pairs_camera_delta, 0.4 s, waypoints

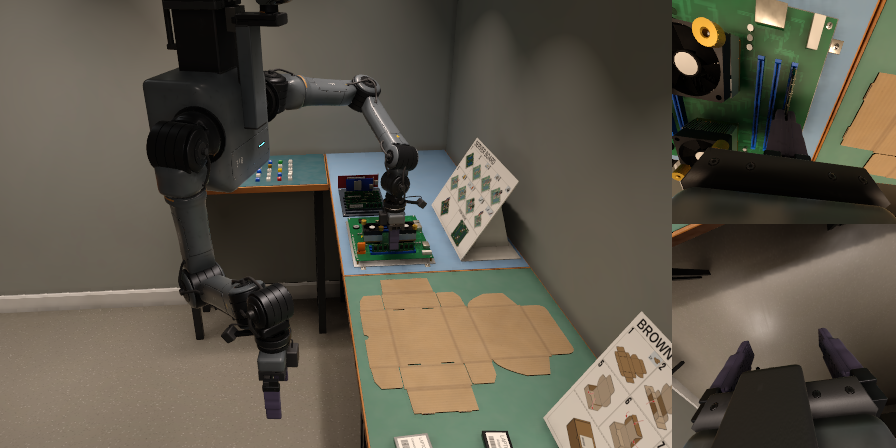R -116 336 1119, 2 90 44, -4 44 -90, 94. L 180 66 1764, 2 90 44, 7 44 -90, 2. Base. Camera 897, -1 -90 -45

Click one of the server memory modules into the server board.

R: position x=-2 y=+1 z=+0 rotation rx=+0.2 ry=+0.4 rz=+0.1 | L: position x=-7 y=+14 z=+12 rotation rx=+0.4 ry=+0.1 rz=+0.4 grip=-2 | base forward=-1 left=+0 turn_left=+0.0
